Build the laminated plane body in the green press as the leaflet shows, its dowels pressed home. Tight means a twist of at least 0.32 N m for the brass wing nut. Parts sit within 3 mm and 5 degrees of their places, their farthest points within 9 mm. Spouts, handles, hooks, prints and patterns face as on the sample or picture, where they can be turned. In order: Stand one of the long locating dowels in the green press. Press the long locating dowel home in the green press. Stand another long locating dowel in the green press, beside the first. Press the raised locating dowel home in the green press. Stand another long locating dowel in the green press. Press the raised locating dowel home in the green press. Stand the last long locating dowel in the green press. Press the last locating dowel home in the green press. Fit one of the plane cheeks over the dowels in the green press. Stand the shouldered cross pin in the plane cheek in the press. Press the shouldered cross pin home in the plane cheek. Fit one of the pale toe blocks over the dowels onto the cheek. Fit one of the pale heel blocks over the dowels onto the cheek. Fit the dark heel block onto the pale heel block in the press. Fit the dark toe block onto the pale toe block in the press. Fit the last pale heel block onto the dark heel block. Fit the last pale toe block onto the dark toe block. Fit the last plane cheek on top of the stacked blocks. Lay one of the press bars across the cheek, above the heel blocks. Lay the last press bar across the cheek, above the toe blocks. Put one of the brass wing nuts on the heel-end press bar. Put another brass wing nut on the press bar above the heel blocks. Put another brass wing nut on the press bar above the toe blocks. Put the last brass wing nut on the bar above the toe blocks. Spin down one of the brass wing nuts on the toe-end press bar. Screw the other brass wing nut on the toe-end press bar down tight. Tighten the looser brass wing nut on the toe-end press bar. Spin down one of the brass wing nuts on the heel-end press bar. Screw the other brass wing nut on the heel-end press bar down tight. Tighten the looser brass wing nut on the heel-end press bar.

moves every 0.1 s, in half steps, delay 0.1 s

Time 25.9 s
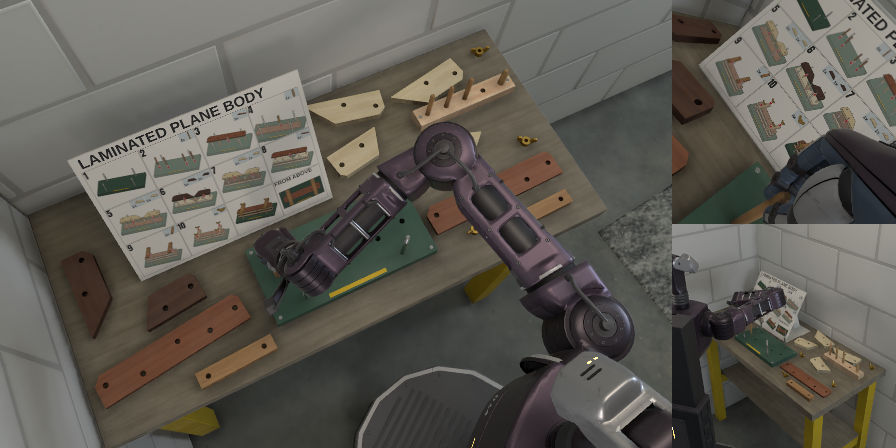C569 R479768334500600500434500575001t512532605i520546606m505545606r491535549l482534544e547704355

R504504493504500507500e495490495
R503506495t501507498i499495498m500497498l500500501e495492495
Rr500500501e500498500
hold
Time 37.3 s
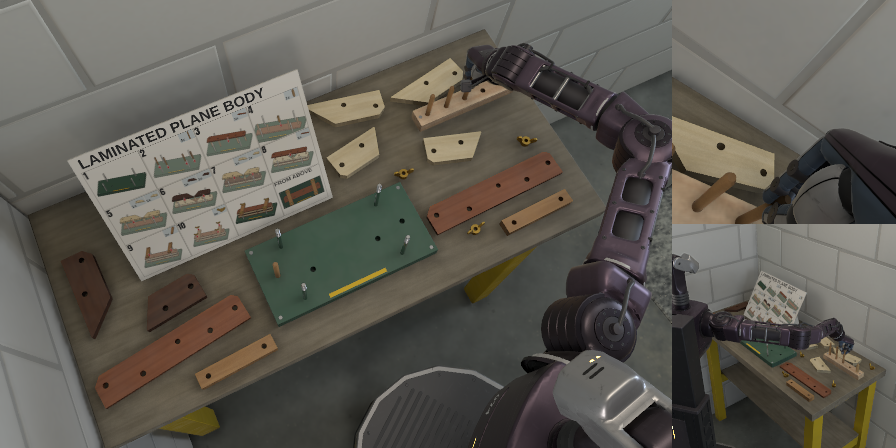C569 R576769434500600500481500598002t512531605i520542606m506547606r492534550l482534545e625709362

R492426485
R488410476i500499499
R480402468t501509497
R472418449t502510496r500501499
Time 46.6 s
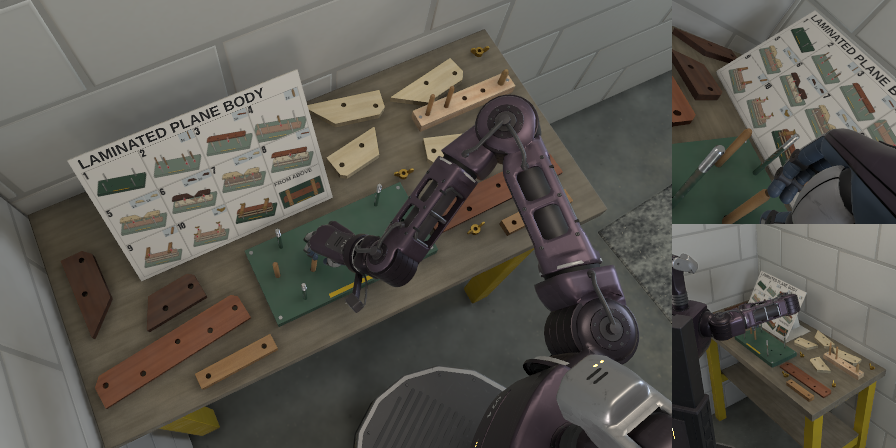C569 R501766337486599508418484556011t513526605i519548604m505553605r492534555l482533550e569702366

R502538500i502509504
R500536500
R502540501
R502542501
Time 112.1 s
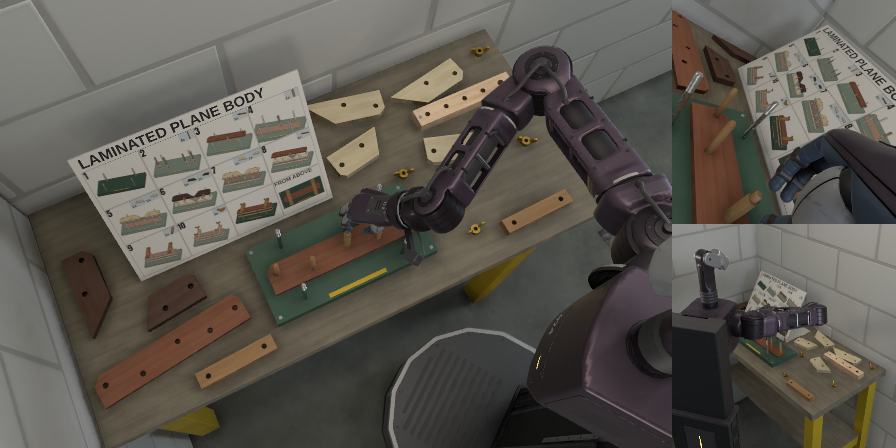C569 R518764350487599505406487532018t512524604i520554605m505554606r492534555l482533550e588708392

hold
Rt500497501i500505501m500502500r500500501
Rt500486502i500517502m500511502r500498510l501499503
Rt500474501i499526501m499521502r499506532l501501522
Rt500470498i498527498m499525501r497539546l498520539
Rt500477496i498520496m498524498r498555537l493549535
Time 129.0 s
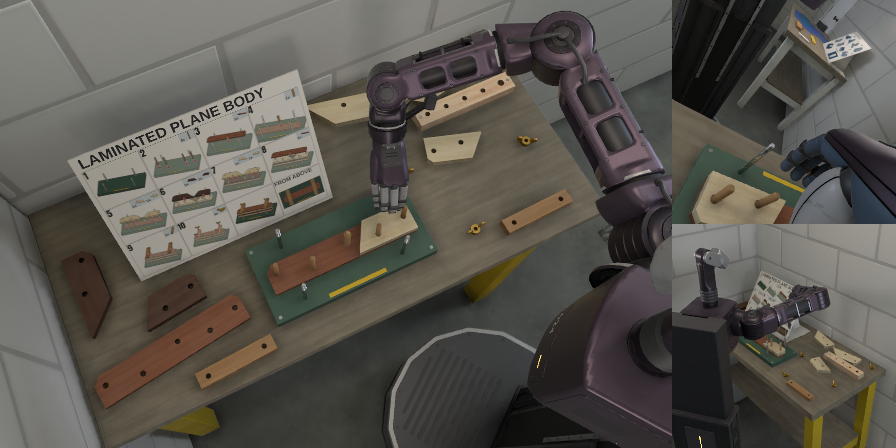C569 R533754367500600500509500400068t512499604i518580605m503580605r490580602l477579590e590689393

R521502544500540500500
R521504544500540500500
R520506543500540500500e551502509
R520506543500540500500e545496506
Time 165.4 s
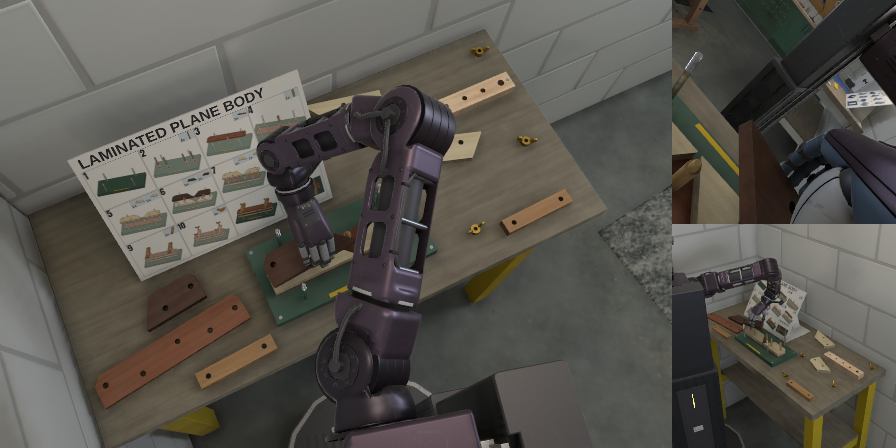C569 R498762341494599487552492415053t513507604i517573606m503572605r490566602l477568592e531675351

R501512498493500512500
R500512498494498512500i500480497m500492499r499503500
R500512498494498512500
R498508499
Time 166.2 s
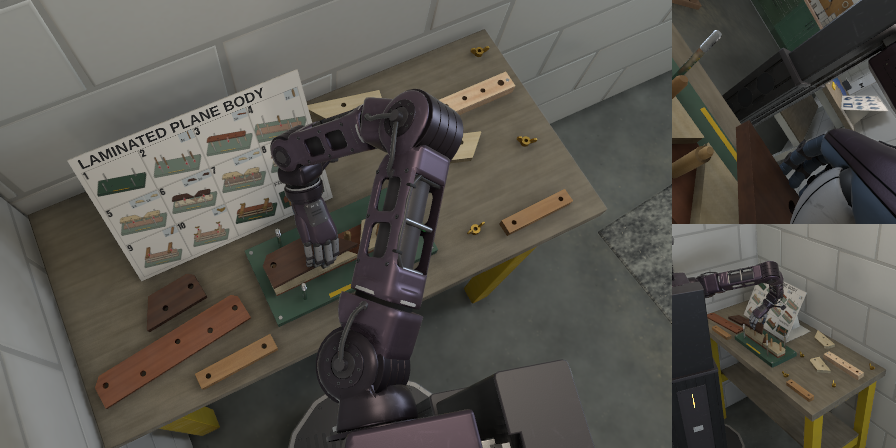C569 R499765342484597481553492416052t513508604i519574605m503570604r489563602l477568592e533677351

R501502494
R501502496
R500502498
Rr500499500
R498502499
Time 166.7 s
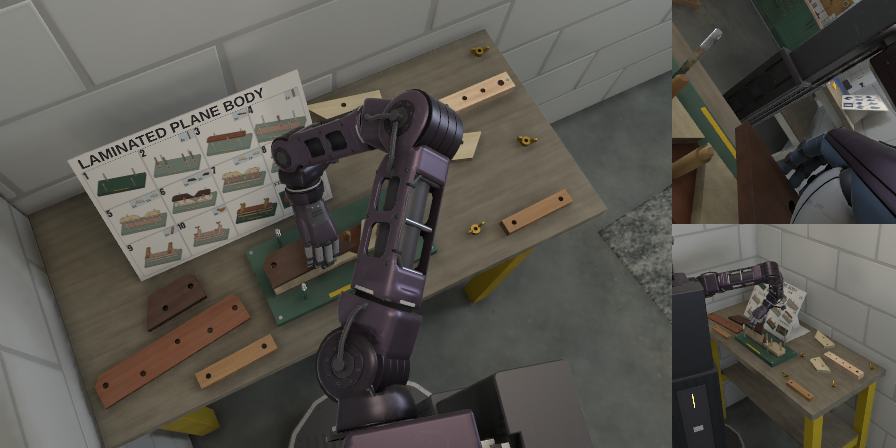C569 R499766341484597481553492416052t513508604i519574605m503570604r489566602l477568592e533677351

R498506499500502500500
R500510498500504500500
R497498497500498500500r500501500
hold
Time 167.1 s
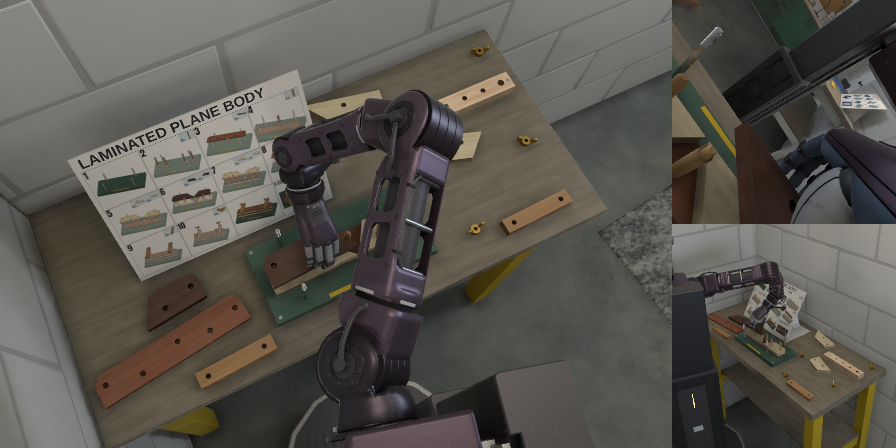C569 R499766342484597481552492415052t512508604i519574605m503571604r489565602l477568592e533678351

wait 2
Rr500499500
hold
Rt500517498i499489500m500496500
Rt499500500i500499500m500499500r500501500
Rt500498500i500502500m500502500r500503500l500502500
Rt500496500i500504500m500505500r500506500
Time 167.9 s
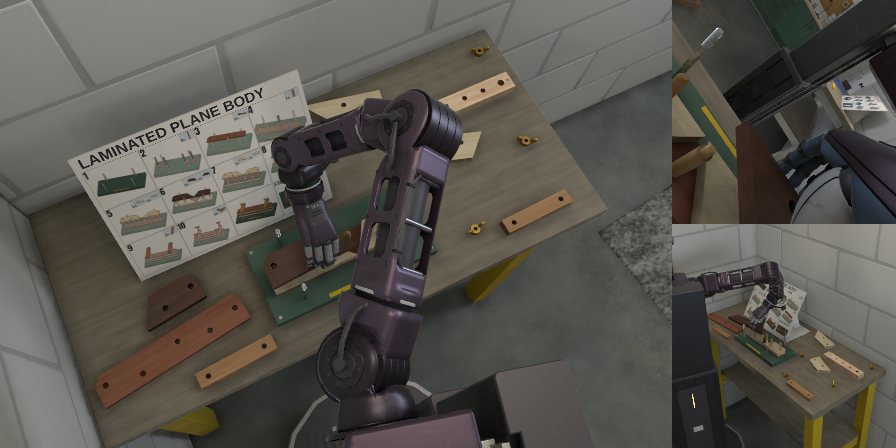C569 R499766342484597481553492416053t513507604i519575606m503571604r489565602l477568592e533678351

R498500499t500490499i500509500m500510501r500513500l500509499
hold
Rt500495500i499501500m500503501
Rt500501500i499495500l500503499
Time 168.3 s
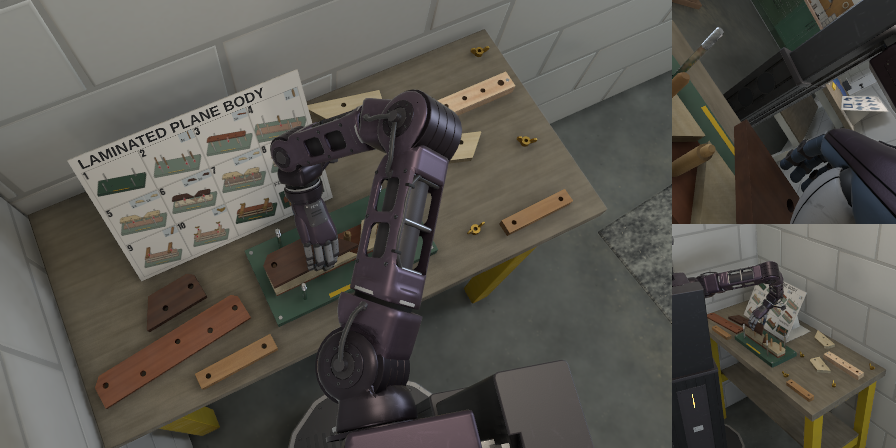C569 R498766342484597481553492416070t513499604i519583606m503579605r489576602l477576591e533678351

R499494496l500502499
R499484496
R500478498t500501500
R500478498
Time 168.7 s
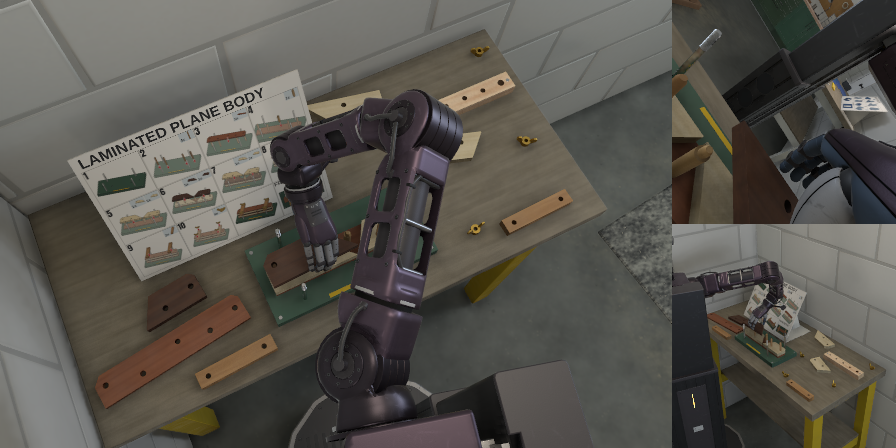C569 R498764341484597481553492416066t512500604i518578606m503578605r489579602l477578591e534677351

R490486494503502497500t500505501i500499500m500499500r500498500l499501500
R478492487507504494500t501514501i500495501m500497500
R462498478510506489500t500506500i500496500m500495500r500495500l499496501
R446500470513508487500t500503500m500495500r500495500l500496501
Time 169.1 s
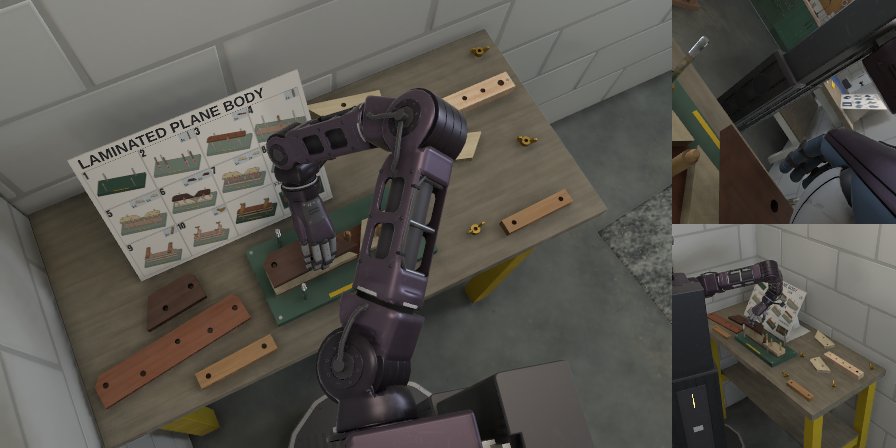C569 R497761341486598483552493415060t513504605i518577606m503577605r489577602l477577591e534675350

R438500463517508484500t500502499i500493499m500495500r500495500l500494501
R438498463517510486500t500503500i500497500m500495500r500495500l500495500
R448498469516508488500t500504500i500496500m500495500r500495500
R462498476510506491500t500504500i500496500m500495500r500495500l500497500
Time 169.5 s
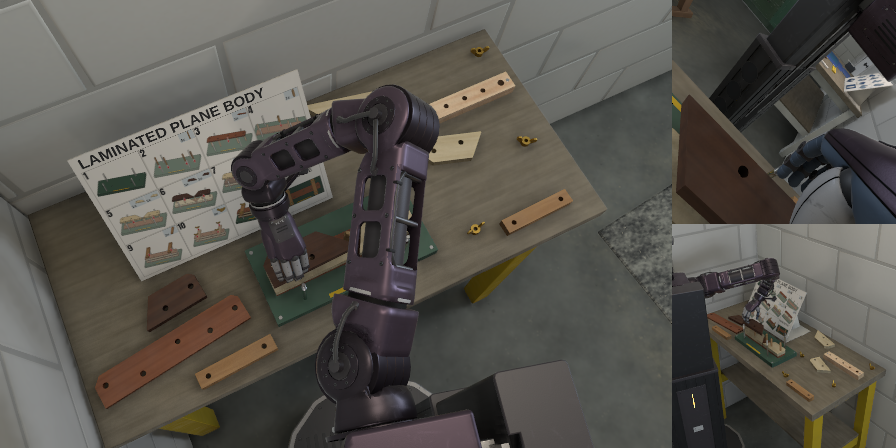C569 R484761334496600496546498411048t513510604i518570606m503570605r489571602l477570592e523677353

R478500485507504494500i500498500m500499500r500496500
Rt500513498i500493499m500497499l500499500
Rt500505500i500497500m500498500
R500498498t501515497i500491499m500494499
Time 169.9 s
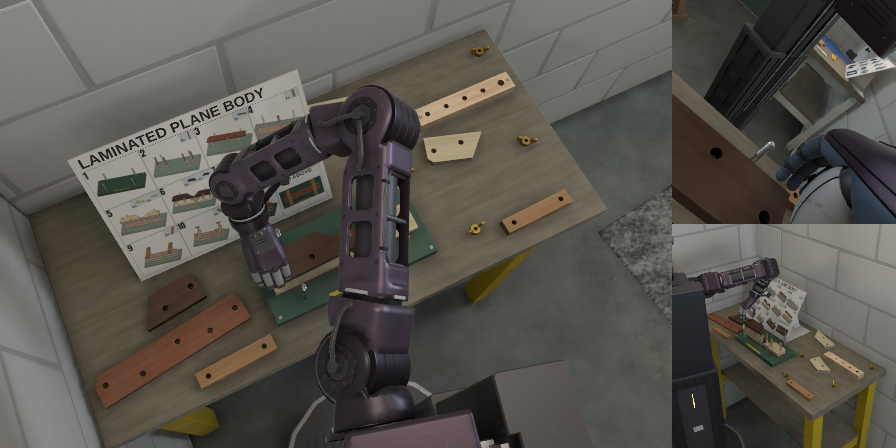C569 R481761332500600500544500410040t513515604i518567605m503568605r489567602l477568592e520678353

Rt500498500i500499500m500500501r500498500l500498500
Rt500494501i500501500m500499500
R500510498
R500530500m500499500
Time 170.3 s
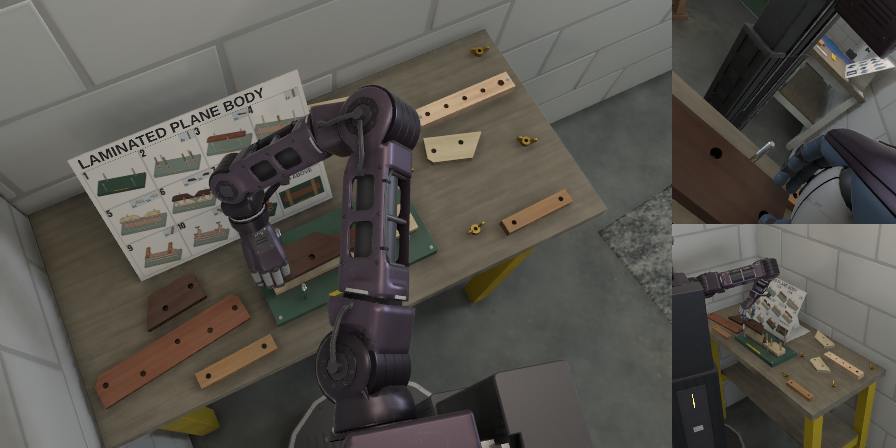C569 R481761332500600500544500410030t513520604i518562605m503565605r489565602l477566592e520678353

R500548502
R499558502
R499562502
R499560502
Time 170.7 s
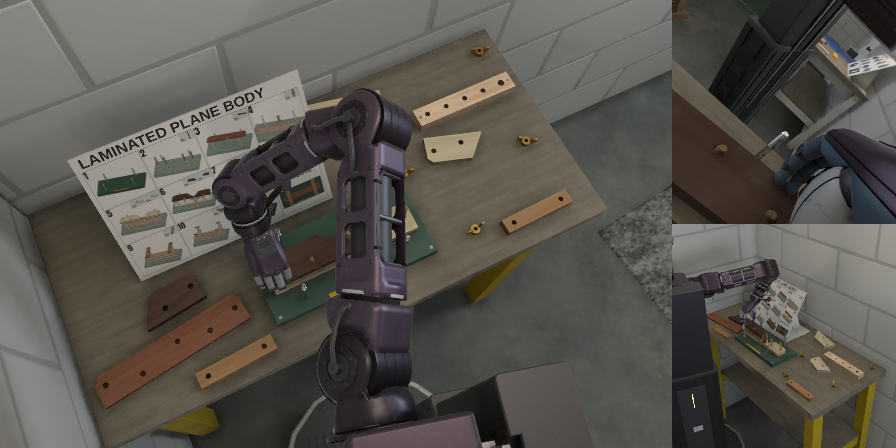C569 R481768332500600500544500410037t513515605i518564605m503564605r489564602l477566592e517681354

R499546502t499501500
R498530500
hold
Ri500500501
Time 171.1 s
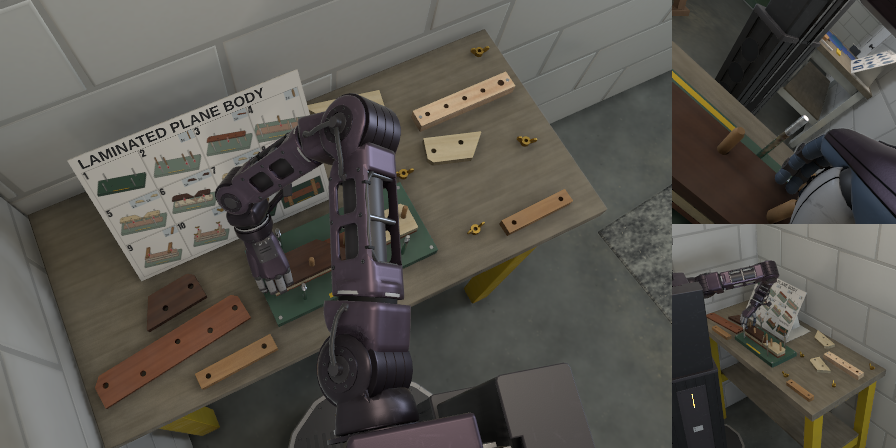C569 R481774332500600500543500410037t513514604i518564605m503564605r489564602l477566592e514684355

Rt500504500i500499501
R498520500t500507499i500498500m500499500
R498502500t500505499i500499500m500500501l500501500
R494478499t500499500i500502500m500503500r500502500l500503500
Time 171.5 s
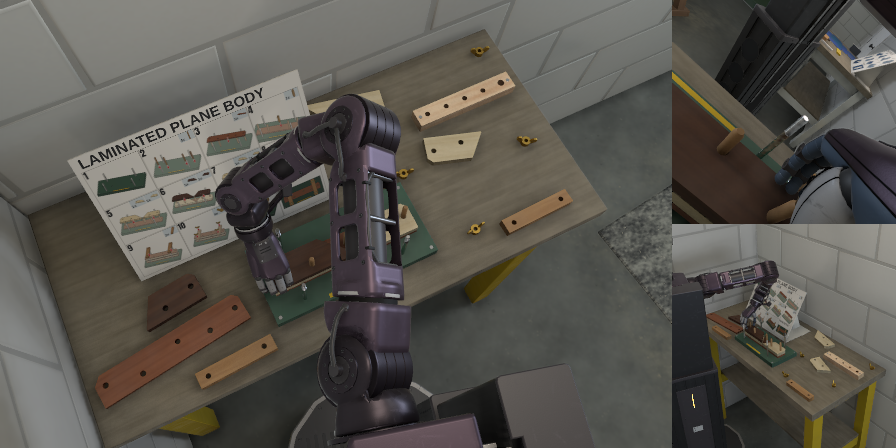C569 R481774332500600500543500410036t513515604i517564605m503563605r489564602l477566592e514684355

R478456495500498500500t500494500i500504500m500504500r500504500l500504500
R460446487t500491501i500506501m500506500r500505500l500505500
R431474479500496500500t500493500i500506500m500505500r500505500l500504500
R402510476500492500500t500494500i500505500m500505500r500505500l500504500
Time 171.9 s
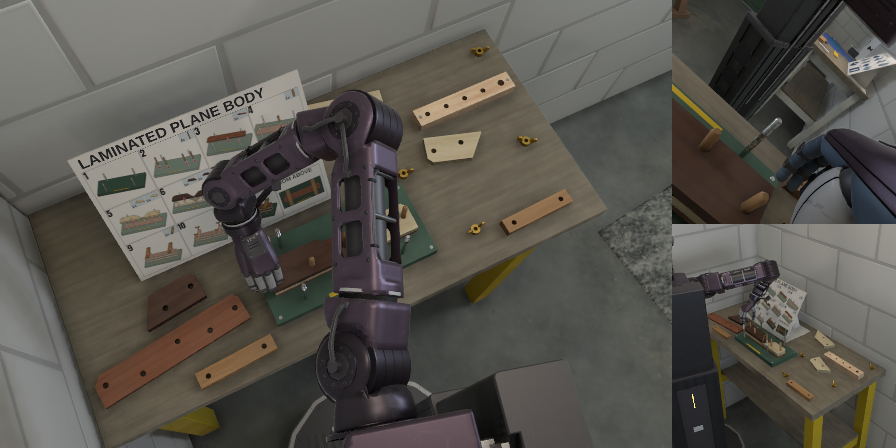C569 R475766332500600500545500410044t513511604i517568605m503568605r489568602l477571592e515683354

R387530475500492500500t500495500i500505500m500505500r500505500l501502500
R385534475500492500500t500495500i500504500m500504500r500505500l500504499
R396530475500492500500t500495500i500505500m500505500r500505500l500504499
R403528473500494502500t500499500i500501500m500501500r500501500l500502500
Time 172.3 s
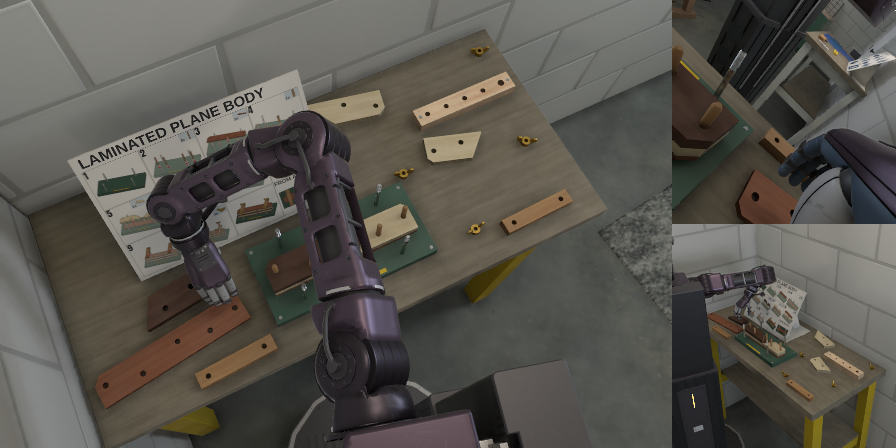C569 R453772327501600499550499413056t513505604i518573605m503574605r489574602l477575592e498695354

R408528476500494502500t500495500i500505500m500505500r500504500l500504498e409540464
R406528477500494502500t500498500i500501500m500501500r501500500l500501500e398518452
R416520483502494501500t500495500i500504500m500504500r500504500l500504498e406504450
R439514485502496501500m500503500r500503500l500502499e431502459
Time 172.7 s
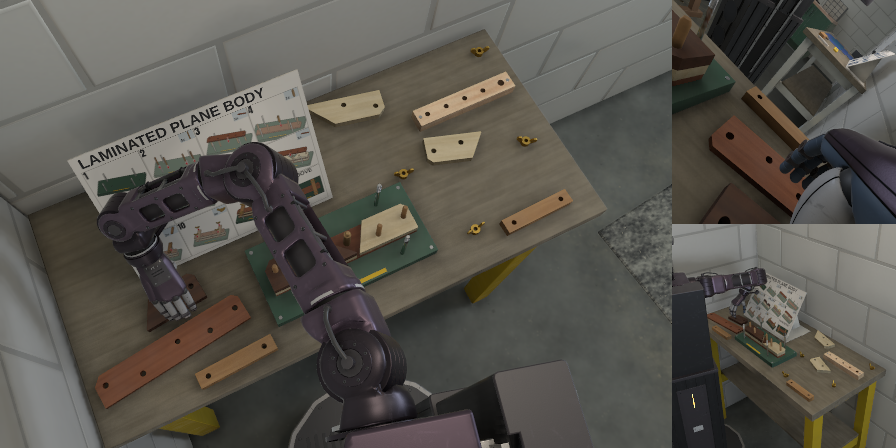C569 R434778322500600499553499416063t512501604i518577605m503577605r490577602l477579590e479704346

R467508491l500502499e461500474
Rl500500501
hold
R504500499l500501500
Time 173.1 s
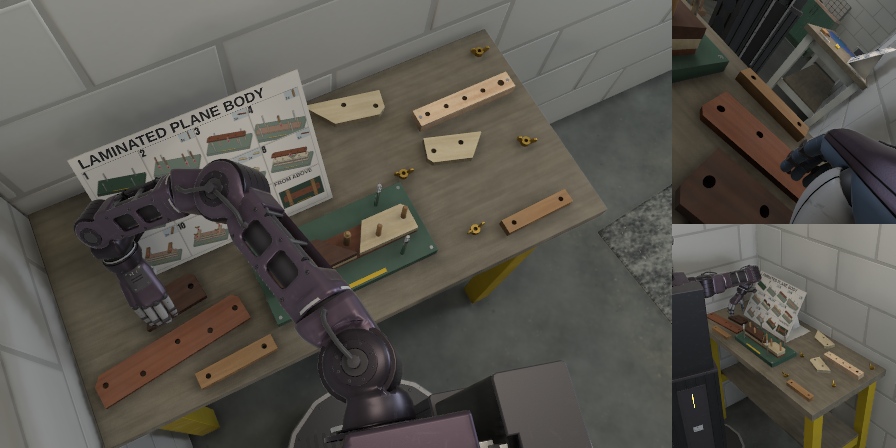C569 R427779321500600500555500416069t512499604i518579605m503580605r490580602l477581590e470704340

hold
R501504498l500502499
R503518497502498500500
R503532497
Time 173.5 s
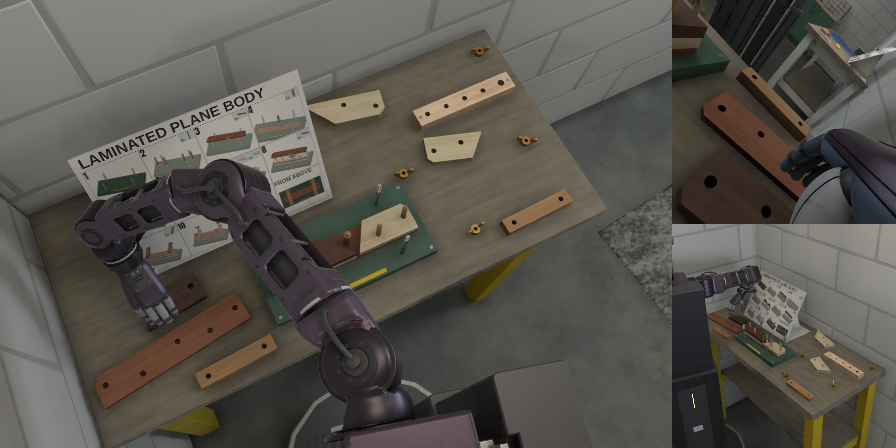C569 R427780321500600500555500416069t512498604i518579605m503580605r490580602l477580590e470705340

R501538498
R502536500
R502534500
R501526498
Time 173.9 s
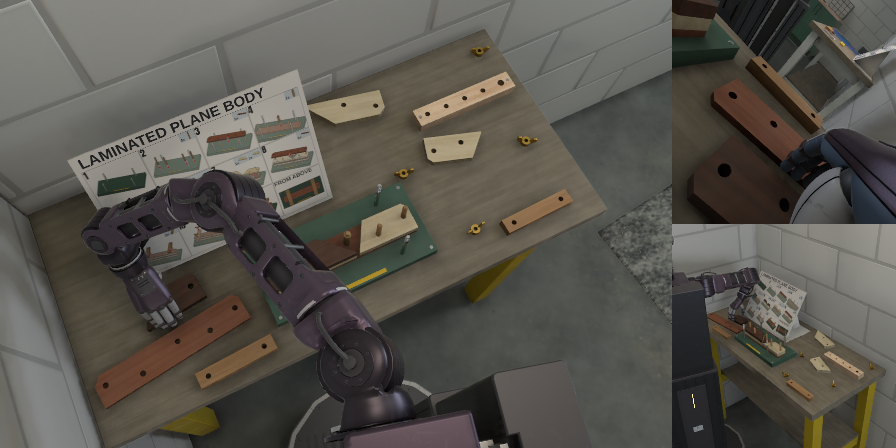C569 R428788321500600500555500417069t512498604i518579605m503580605r490580602l477578590e468708338

R501514498
hold
hold
Rt500506500i500495500m500495500r500495500l499494501
hold
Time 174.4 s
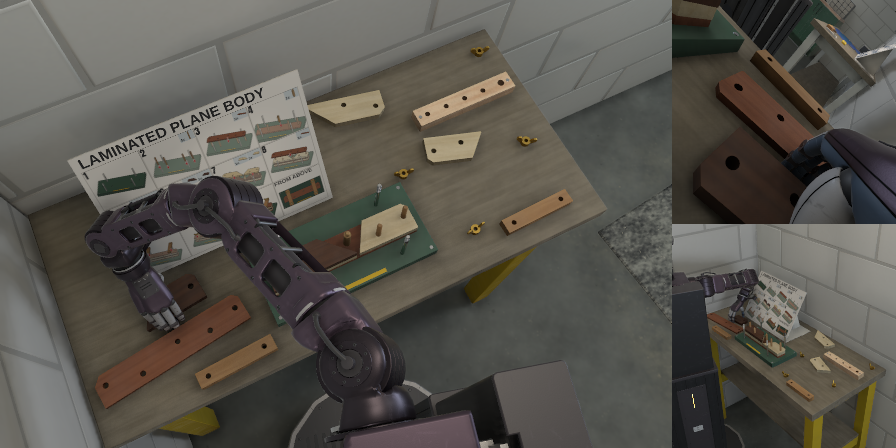C569 R428791321500600500555500417069t512498604i518579605m503580605r490580602l477578590e467710337

Rt500506500i500495500m500495500r500495500
Rt500506500i500495500m500495500r500495500l500498499
Rt500501500i500495500m500495500r500495500l500504499
Ri501500500m500495500r500495500l500505499
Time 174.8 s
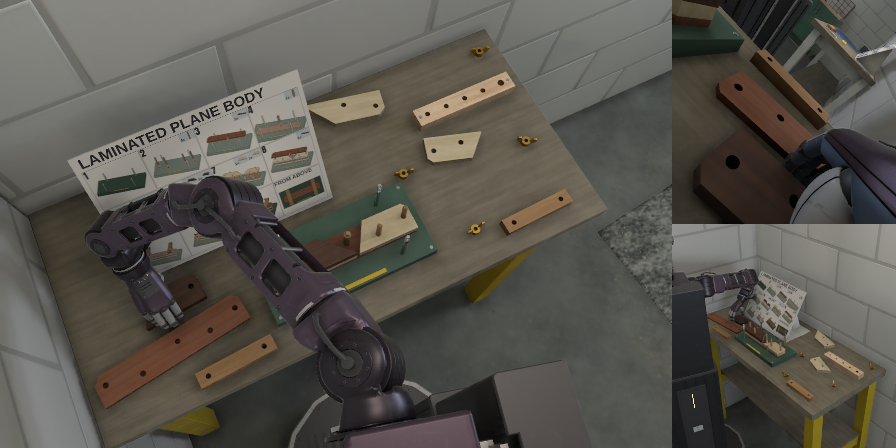C569 R428791321500600500555500417058t513504604i518574605m503574605r490574602l477571593e467710337

Rt500503500i500499500m501500500r500495500l500503499
Rt500515500i500495500m500499500l500501500
Rt501526498i499489500m500497500r500498500
Rt501531495i499485499m500493499r500497500l499501500
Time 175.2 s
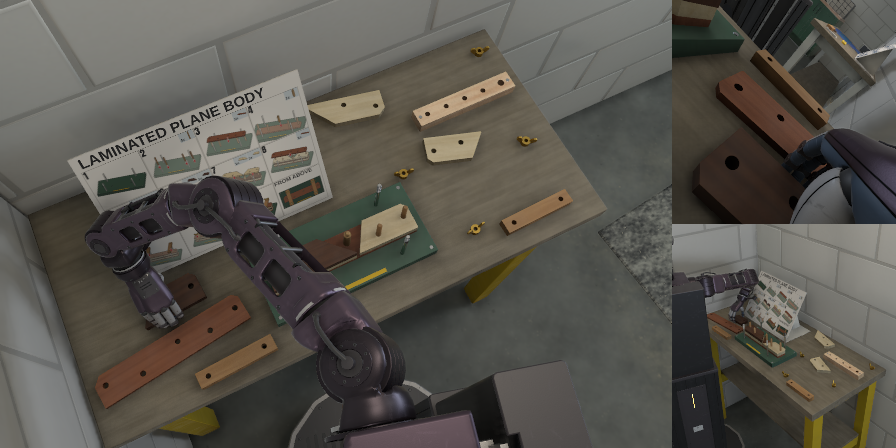C569 R428791321500600500555500417056t513504604i518573605m504572605r489570602l478573592e467710337

Rt501529495
Ri500483498m500491498
hold
hold
R501496498t500528495i500484499m500492499
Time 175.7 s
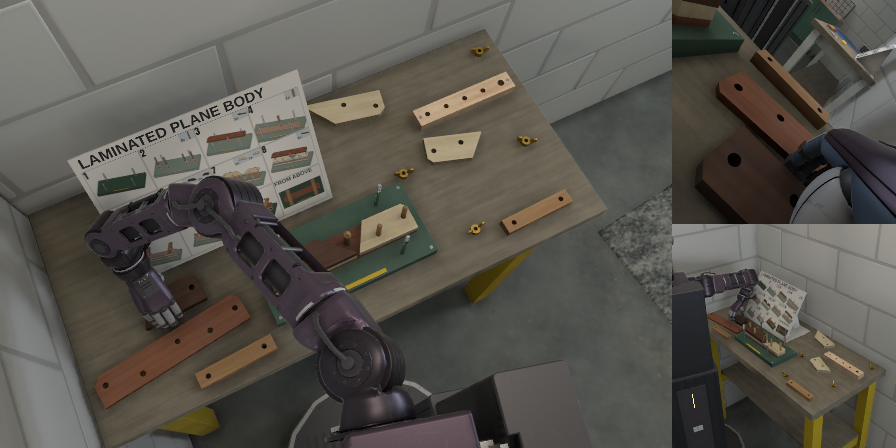C569 R428791321500600500555500417053t513507605i517572605m503572605r489572602l476574592e467710337

R504480499
R510460500
R535444502500502500500
R563438506500504500500
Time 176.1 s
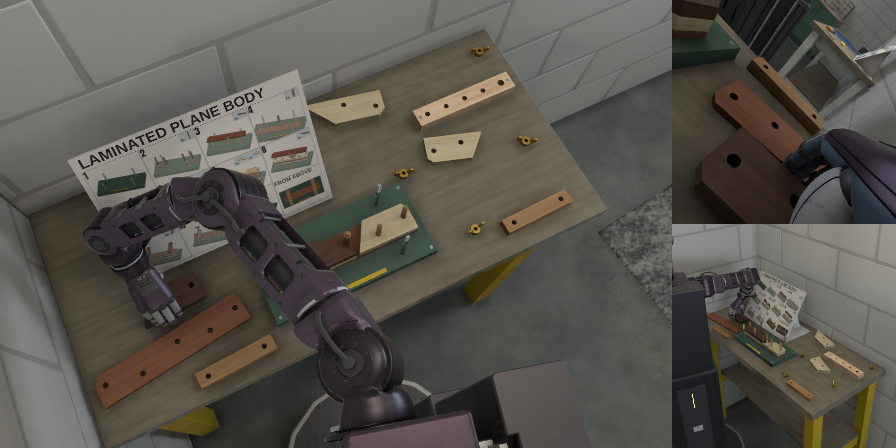C569 R429786321500600501555500417053t513507605i518573605m503572605r489572602l476574592e468708339

R584436509500504500500
R593434511500504500500
R597434510500504500500
R597436510498506499500
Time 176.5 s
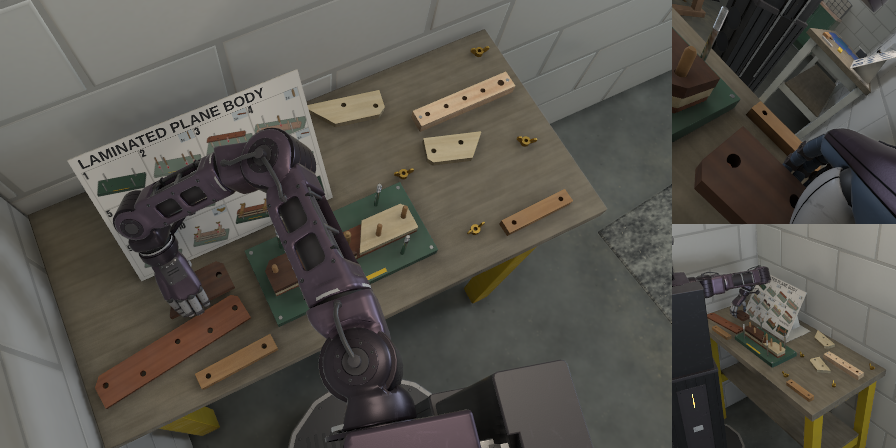C569 R445773324499600501553501415053t513507605i518573605m503572605r489572602l476574592e486700350

R597440512498506499500
R597446518500504498500
R601460530500504498500e597444504
R602474540e587426496
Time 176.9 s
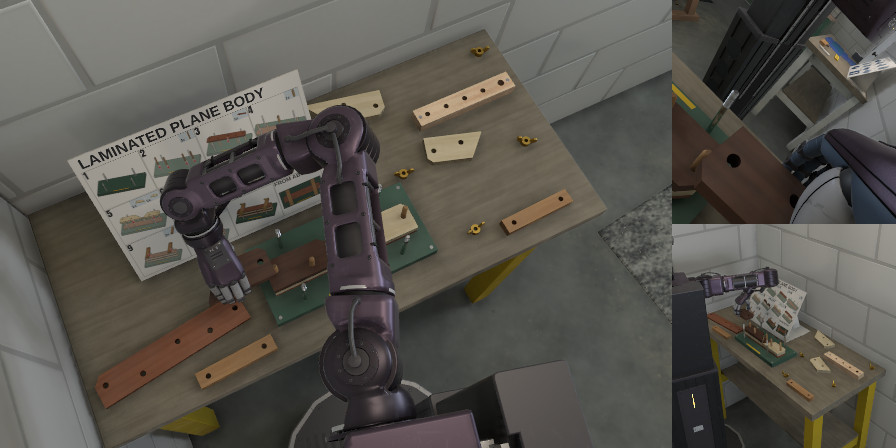C569 R465761327499600500550501413053t513507605i518573605m503572605r489572602l476574592e509694355

R603480544500502498500e573420487
R601486544t499528495r501495499e561416480
R601494546500502498500e546418475
R602500548501504498500e535426473
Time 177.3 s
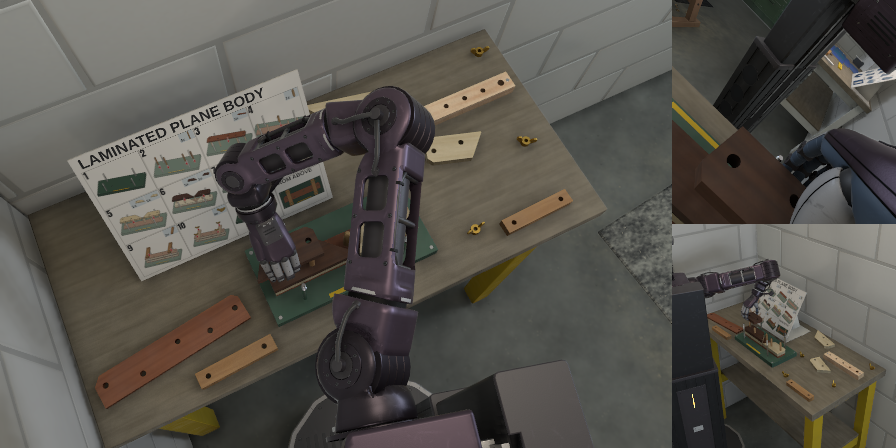C569 R487758336499600500548500412053t513507605i518573605m503572605r489572602l476574592e525678353

R601504546e535448475
R603508546500502500500e543470480
R603510546500502500500e545488483
R603510546e543494484
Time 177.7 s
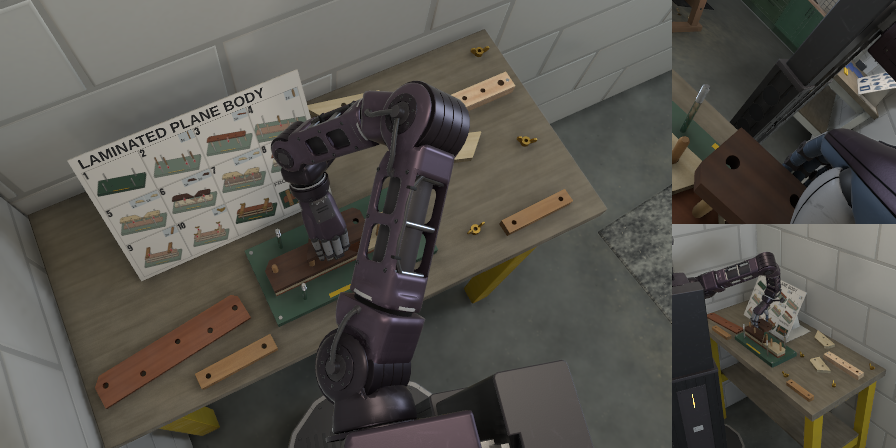C569 R508759346499600500546500411053t512507605i518572605m503572605r490572602l476574592e533667348

R594508542501502498500e536500487
R583508538e531504491
R559512525500502500500e518510498
R534516515
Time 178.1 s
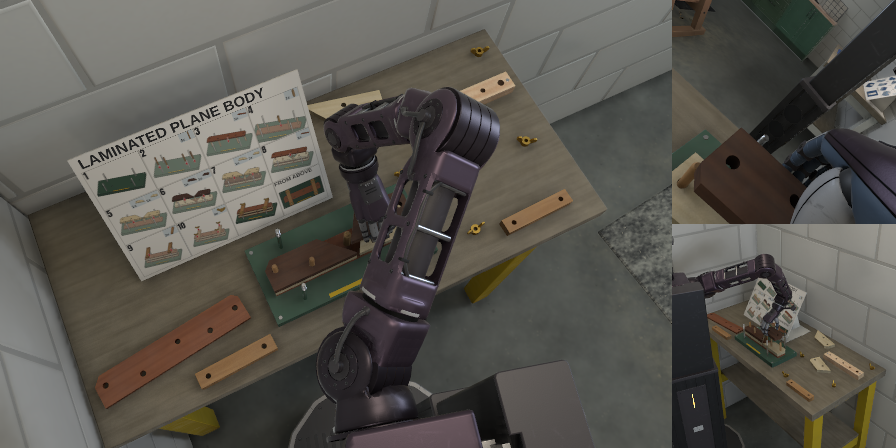C569 R527761355500600500545500411053t512507605i518572605m503572605r490572602l476574592e542666345

R514512505
R502504500501500498500
hold
R497498497
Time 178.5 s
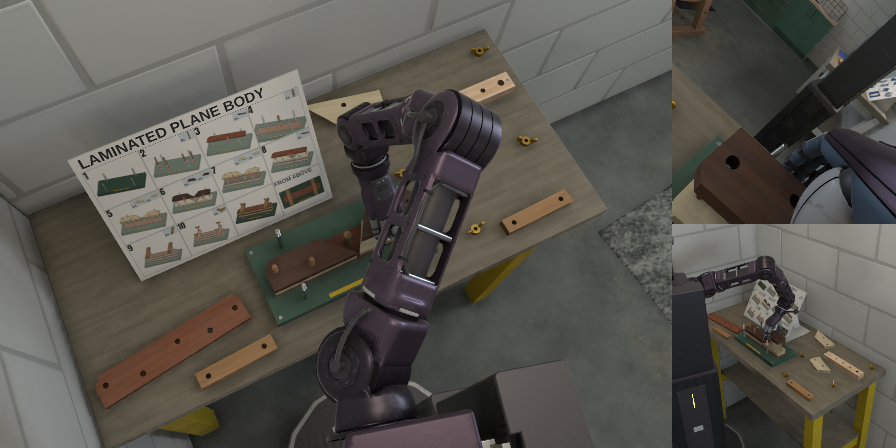C569 R530763357500600500544500410053t512507605i518572605m503572605r490572602l476574592e543668345

hold
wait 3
R495498497
hold
hold
